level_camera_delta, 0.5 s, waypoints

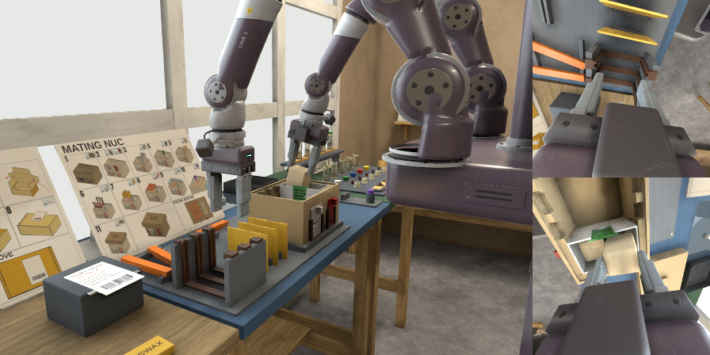R 94 211 1102, -18 98 11, -83 -21 52, 52. L -74 229 775, 0 100 1, 85 1 -53, 56. Base. Camera 379, 0 21 98, 100 1 0

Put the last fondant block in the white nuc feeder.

R501525499500500500490 L500500500 B500500500
